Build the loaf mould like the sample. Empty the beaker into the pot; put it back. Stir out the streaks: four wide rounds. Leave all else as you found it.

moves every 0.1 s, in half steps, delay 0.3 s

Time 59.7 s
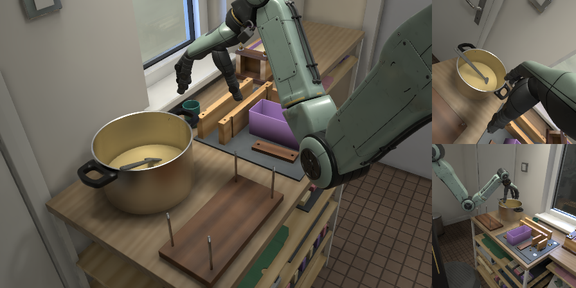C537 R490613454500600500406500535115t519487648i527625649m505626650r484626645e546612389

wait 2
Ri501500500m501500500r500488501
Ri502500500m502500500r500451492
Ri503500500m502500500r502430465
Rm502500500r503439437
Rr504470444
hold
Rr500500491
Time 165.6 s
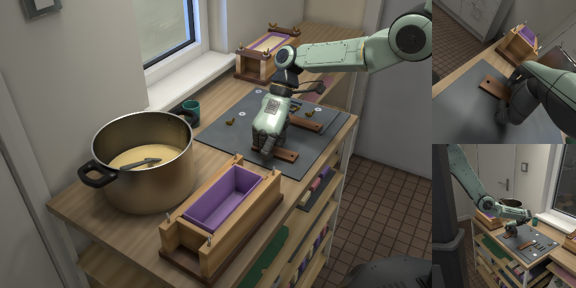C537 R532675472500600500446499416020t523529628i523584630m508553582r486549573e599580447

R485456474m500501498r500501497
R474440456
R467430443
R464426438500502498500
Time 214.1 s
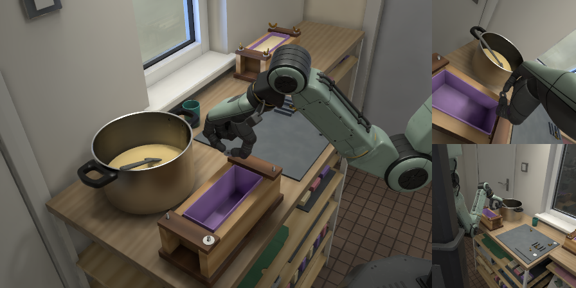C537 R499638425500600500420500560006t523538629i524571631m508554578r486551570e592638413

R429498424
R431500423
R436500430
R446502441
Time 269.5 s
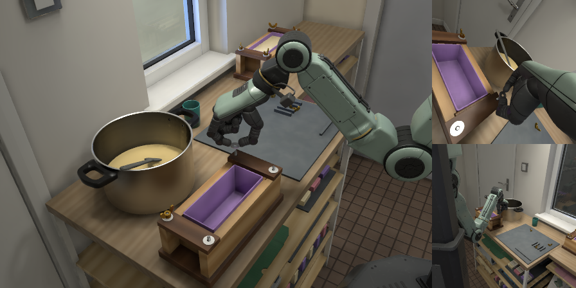C537 R504643440500600500401500511006t522537629i524572631m508553580r487550571e598640424

R500504502
R500508502
R500508500
R500508500
R500510500
R500512500
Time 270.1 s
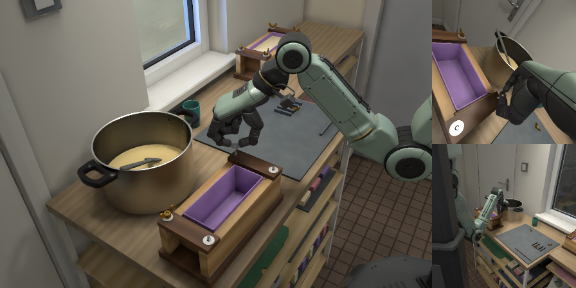C537 R504644441500600500401500511006t522537629i524572631m508552581r487549572e599640424

R500510500
R502510500
R502512500
R500512500
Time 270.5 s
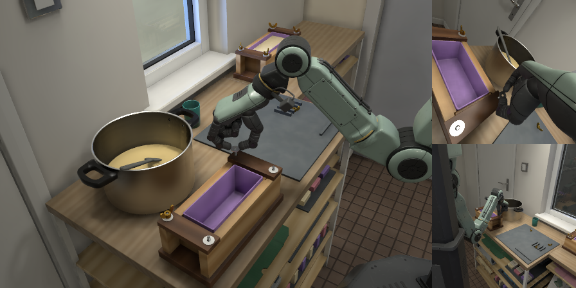C537 R504646441500600500401500511006t522537629i524572631m508552581r487549572e600640423

R500510500
R500510500
hold
hold
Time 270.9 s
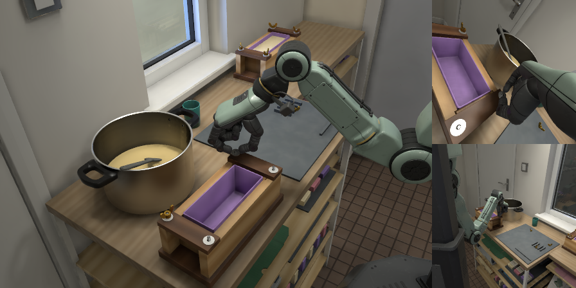C537 R504648441500600500401500511005t522538629i524571630m508552581r487549572e602641423

hold
Rt500501500i500499500
Rt501500500i500499500
Rt500499500i500501500
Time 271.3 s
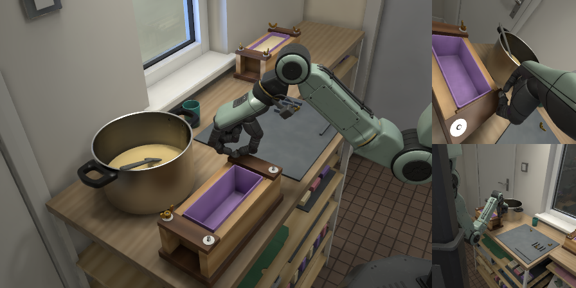C537 R504650441500600500401500511005t522538629i524571630m508552581r487549572e602641423

hold
Rt500498500i500502500
Rt500496500i499506500m500500504r500499503
Rt500494501i499508500m500500506r500499505
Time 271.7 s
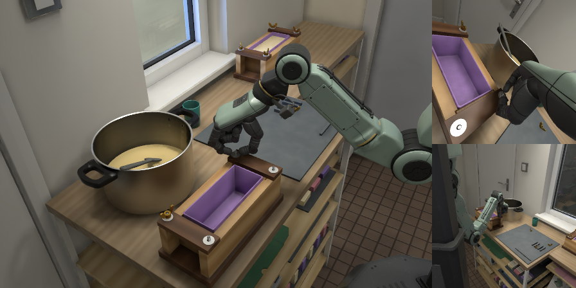C537 R504650441500600500401500511005t523537629i524571630m508552581r487549572e602641423

Rt500497500m500500507r500499506
hold
Rr500500503
Rm500500501
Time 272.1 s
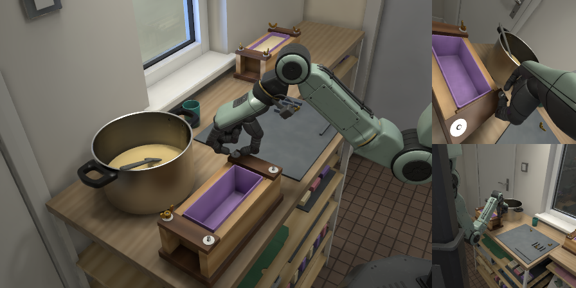C537 R504650441500600500401500511012t522534629i523577630m508552584r487549575e602641423

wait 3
R500496500m500500501
R500484500e498484500
R500468500e500468500
R500456500e498458500
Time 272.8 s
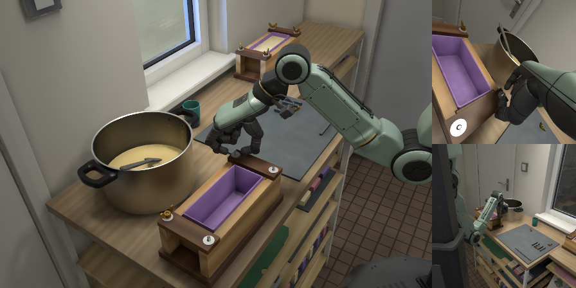C537 R504649441500600500401500511014t522533629i523580630m508552589r487548580e602641423

R500448500e492456501
R500452500e494458501
R500462500e500460500
R500462500e500460500
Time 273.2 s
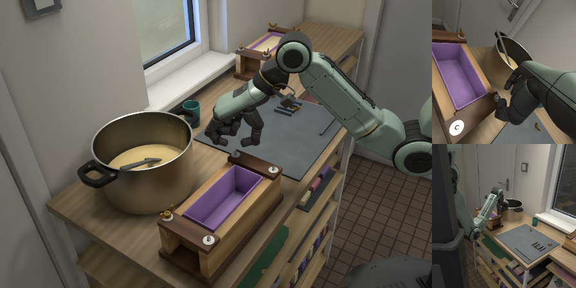C537 R504642441500600500401500511014t522533629i523580630m508552590r487548580e602635423

R500460500e500460500
R500460500e500460500
R500462500e500460500
R500468500e504462499
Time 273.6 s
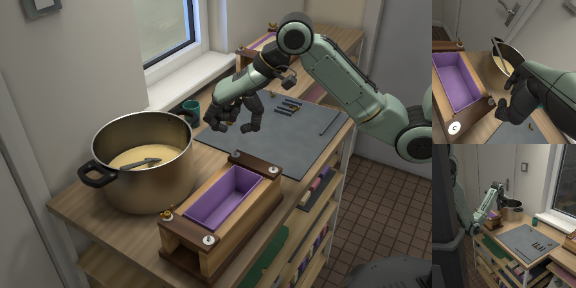C537 R504632441500600500401500511014t522533629i523580630m508552590r487548580e601626423

R500484500e508472499
hold
hold
hold
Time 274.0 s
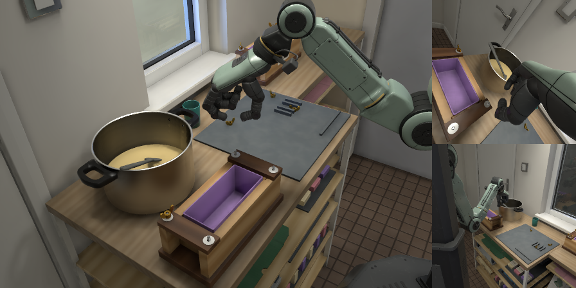C537 R504624441500600500401500511014t522533629i523580630m508552590r487548580e602618423

hold
hold
Rt500499501i499502503
Rt500491511i497512513
Rt501475519i496529519
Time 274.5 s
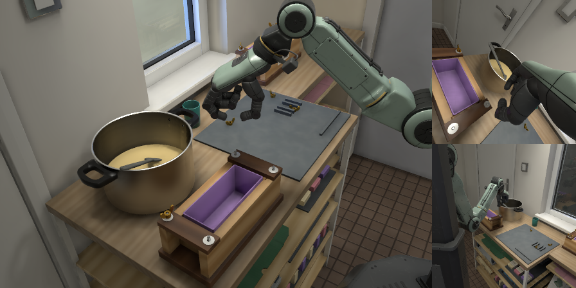C537 R504625441500600500401500511014t522533629i523580630m508552590r487548580e602616423

Rt499464518i498538514
Rt500465508i500531504
Rt497478500
Rt497490498
Rt498496499
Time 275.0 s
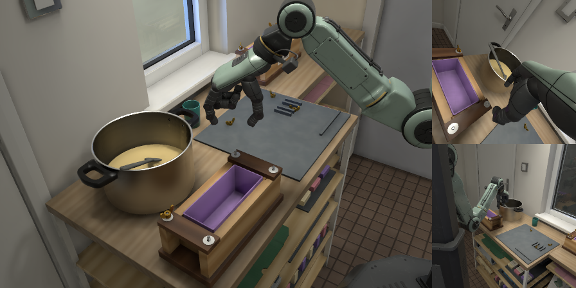C537 R504625441500600500401500511052t523510648i519609650m508552590r487548580e602616423

hold
hold
hold
hold
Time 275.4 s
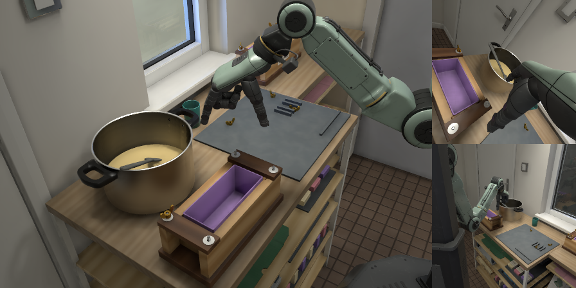C537 R504625441500600500401500511083t520487647i520625648m508552590r487548580e602616423

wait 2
R506504509500504500500t500505501i500491501
R512510522500508500500t500508501i500488501
R523522545500514500500t500511501i500486501
R530532566500522500500t500510501i500489501
R537538579500528500500i500489500
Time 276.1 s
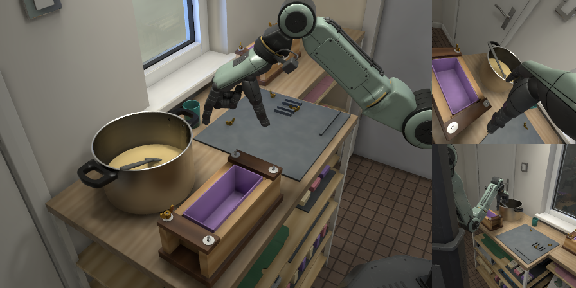C537 R505625442500600500401500513078t520489648i520619649m508552590r487548580e603616423

R538542584500530500500t500505499i500489500
R531544588500530500500t499503498i499489500
R521542592502530500500t499506499i499490500
R507540594502532500500t500509500i500489500
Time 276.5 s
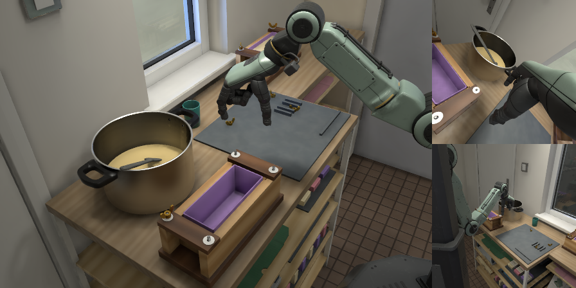C537 R511631455500600500404500527059t520501651i520606650m508552590r487548580e609618424

R496538596502532500500t500510500i500489500
R483536597502530500500t500511500i501489500
R473534595502530500500t500511500i501489500
R468534593502530502500t500511500i501489500
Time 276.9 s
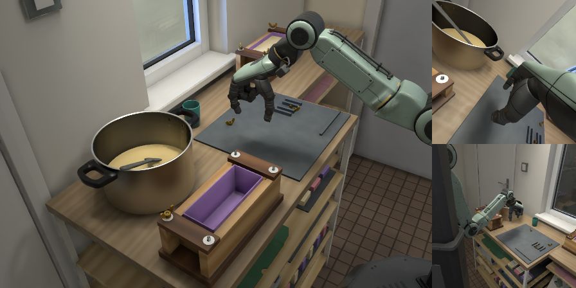C537 R515642477500600499414501552044t519509649i519591650m508552590r487548580e612619426

R468532593504530501500t500511500i500495500
R471528583504526501500t500511500i500495500
R474526570502522502500t500511500i500497500
R484524546502516500500t500511500
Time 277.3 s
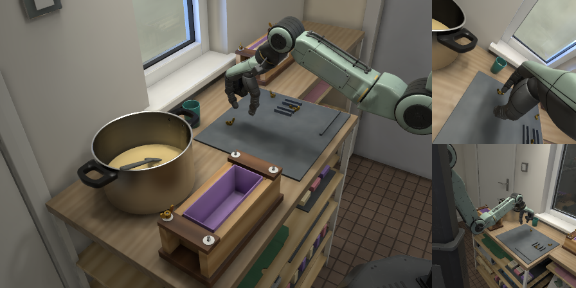C537 R510650498501600499428501570024t519522649i520577650m508552590r487548580e605615433

R490522524502508500500t500502499i500497499m500500499
R494520509t501505498i501493498m500500497r500500497
R498518502502502502500t500502500i500500501m499500500r500501500
R500510500i500502501r500500501
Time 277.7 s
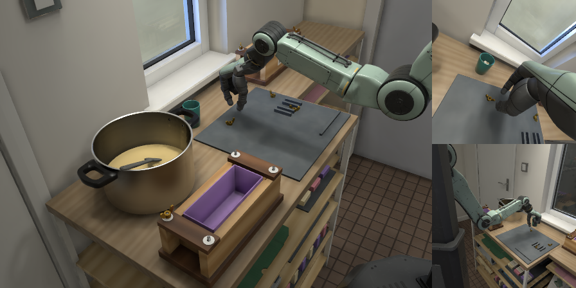C537 R506656511501600499439501579009t519535649i521574650m508552590r487548580e597611440

R500504498t500502501m500500502r500500502
hold
hold
hold
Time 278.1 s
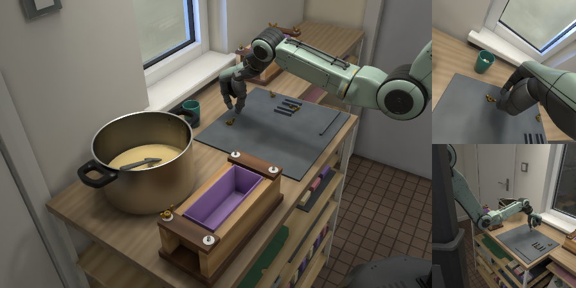C537 R506659512500600500440500580007t520537649i521573650m507552589r487549580e597611441

R500512498500498500500
R500526498
R500536498
R500538498
R500532498
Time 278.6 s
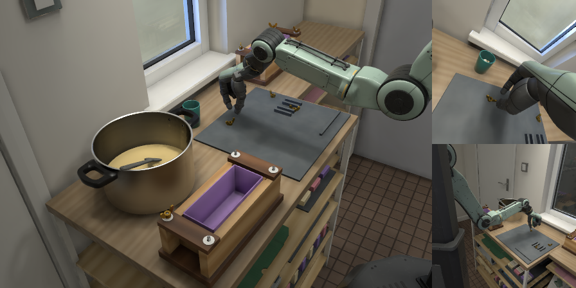C537 R505660512500600500440500580005t520538649i521573650m508552590r487548580e597611441

R500520500
R500510500
hold
hold
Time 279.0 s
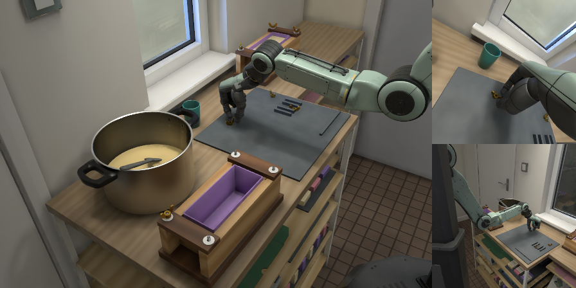C537 R505668512500600500439500579005t520538649i521574650m508552590r487548580e597611440

Rt500502500i500498500
Rt499505500i500495500
Ri500495500
Rt500505500i501494500
Rt500505500i501494500
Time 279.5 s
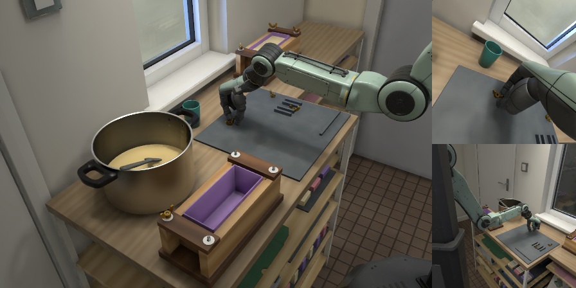C537 R505670512500600500439500579005t520538649i521573650m508552590r487548580e597611440

Rt500505500i501494500
Rt500505500
Rt500502499i500496499
R500500500t501506498i501493497m500500498r500500498
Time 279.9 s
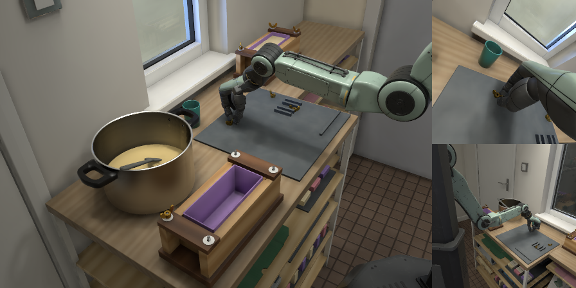C537 R505669512500600500439500579000t519545649i522567651m508552590r487548580e597611440

Rt502509496i502489495m500499496r500500496
Rt502511496i502490496
Rt501507498i501493498m500500496r500500496
R500496500t500503499i500496499m500500496r500500497
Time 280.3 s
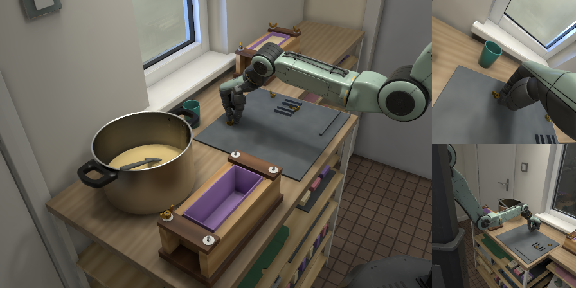C537 R505669512500600500439500579000t519546649i522564651m508552590r487549580e597611440

R502486498t501503499m500500496r500500497
R502476489m500500497r500501497
R510470466m500501498
R517466440500502502500
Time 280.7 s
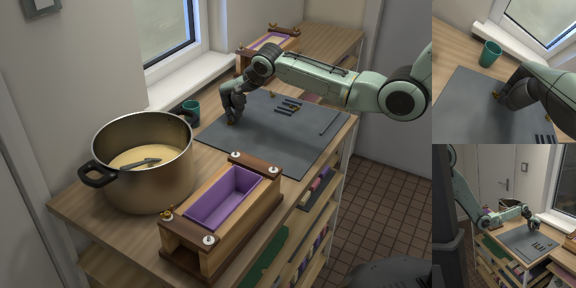C537 R505669512500600500439500579000t519546648i522564650m508552584r487549575e597611440

R523466416502502502500t501505499m500501499
R525464406t501506498i501494498m500501499r500501499
R527464403500502500500t501507498i501493498m500501498r500501498
R527462403500502502500t501508497i501492497m500501497r500501497
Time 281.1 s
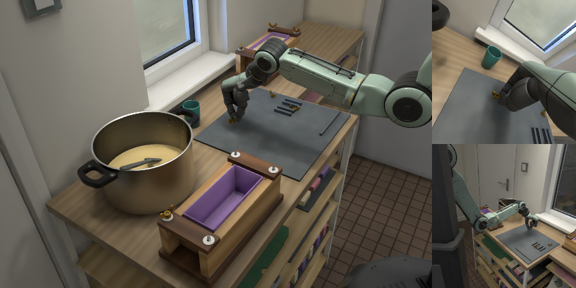C537 R507663505499600501440499580000t519546648i522564650m508552581r487550572e601614435

R526464402t502509497i502491497m500500497
R526464402500502500500t502510497i502490496m500500497r500501498
R526462402502502500500
R526462402502502500500i501491497
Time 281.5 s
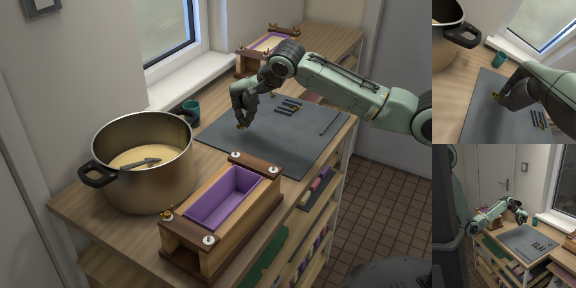C537 R513655484498600503441497581000t519546648i522564650m508554579r487551570e611619425

R526464402500502500500
R526464402
R526464402500502500500
R525464404
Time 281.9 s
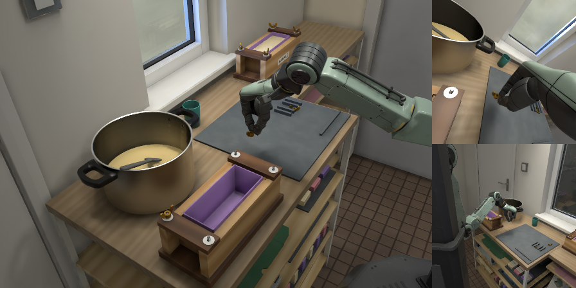C537 R519646462497600505442494582000t519547648i523564650m508554576r487552568e620621417

R524466408500502500500
R523470416
R517486438500500500500
R509502460
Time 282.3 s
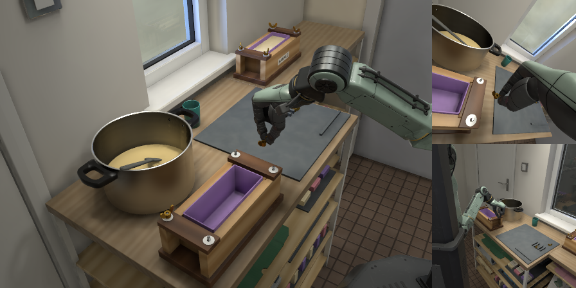C537 R524638441495600506444493582000t519547648i522564650m508554576r487552568e625621414

R504512479
R501516492t501506499i501493498
R500512498t501503499i500496498m500500501r500500501
Rm500500503r500499502
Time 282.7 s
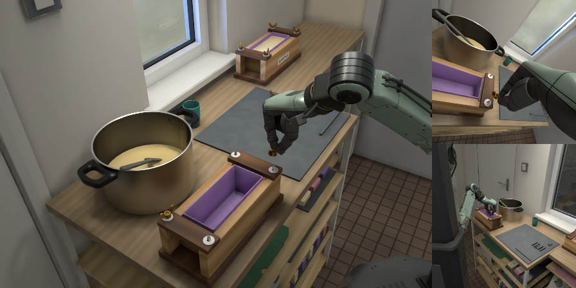C537 R528635427495600507445491583000t519547648i522564650m508554576r487552568e626621413

R500502500498500500500r500499503
Ri501496499m500499503
hold
hold
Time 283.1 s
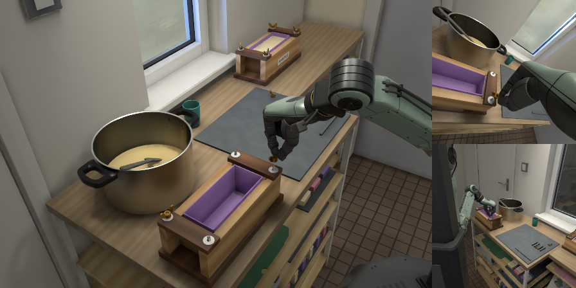C537 R528637426495600507444492583000t519546649i522564650m508554577r487552568e627621413

R502502500500506500500
R502506500500510500500
R502508498500510500500
R502508498498510500500
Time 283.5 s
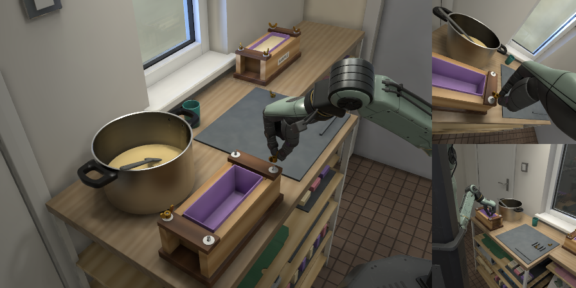C537 R528637426495600506444492583000t519546648i522565650m508553580r487551571e627621413

R500510500
R500512500
R500510500
R500506500
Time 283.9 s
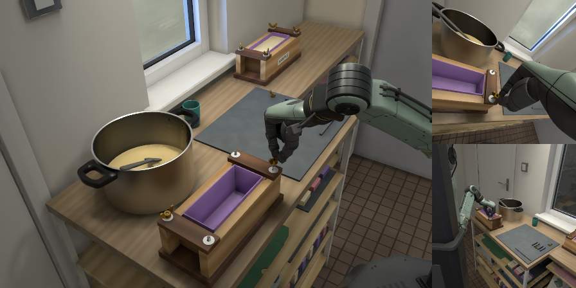C537 R529639426495600506451493587000t519546648i522565650m508553580r487551571e626621412

R500506500500502500500
R500506500
R500504498
R500504498
